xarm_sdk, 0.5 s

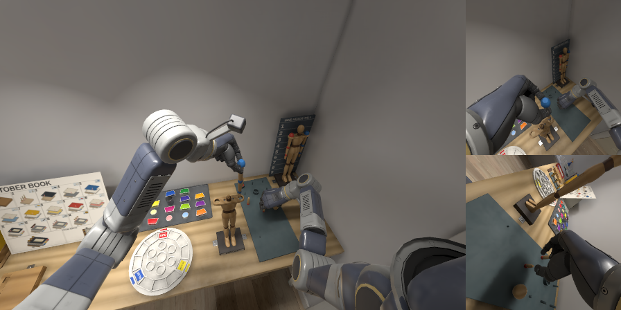R 508 -265 894, 32 3 -95, -2 100 3, 14, tips 15 26 125, 16 68 125, 7 43 74, -10 40 66, -22 39 60. L 438 -109 1277, -15 -45 -88, -95 31 1, 3, tips 16 -33 124, 16 -57 126, 7 -45 62, -10 -43 56, -22 -41 51. Base. Camera 115 -19 1633, 71 -16 -69, -21 -98 0
right.set_servo_cartesian([508.3, -264.7, 893.9, 178.5, 18.8, -179.5])
right.set_gripper_position(125)
right.move_thumb(15.0, 26.3, 124.6)
right.move_index(15.6, 67.7, 125.2)
right.move_middle(6.6, 43.2, 74.0)
right.move_ring(-9.9, 40.4, 66.0)
right.move_little(-21.6, 38.6, 59.7)
left.set_servo_cartesian([438.1, -108.9, 1277.4, 179.5, -28.1, -107.6])
left.set_gripper_position(29)
left.move_thumb(15.6, -32.9, 124.2)
left.move_index(15.8, -57.4, 125.9)
left.move_middle(6.6, -44.9, 62.5)
left.move_ring(-10.2, -42.7, 55.6)
left.move_little(-21.8, -41.4, 50.7)
base.move(0.0, 0.0, 0.0)

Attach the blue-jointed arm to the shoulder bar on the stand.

right.set_servo_cartesian([518.5, -267.3, 865.0, 180.3, 20.0, -178.5])
right.set_gripper_position(124)
right.move_thumb(15.1, 26.2, 124.2)
right.move_index(15.2, 67.9, 125.1)
right.move_middle(6.5, 43.2, 73.9)
right.move_ring(-9.9, 40.4, 66.1)
right.move_little(-21.4, 38.6, 59.7)
left.set_servo_cartesian([438.6, -109.2, 1277.3, 179.5, -28.1, -107.6])
left.set_gripper_position(0)
left.move_thumb(16.5, -44.3, 121.2)
left.move_index(18.0, -45.0, 121.7)
left.move_middle(6.6, -44.8, 62.3)
left.move_ring(-10.5, -42.6, 55.6)
left.move_little(-21.1, -40.6, 51.5)
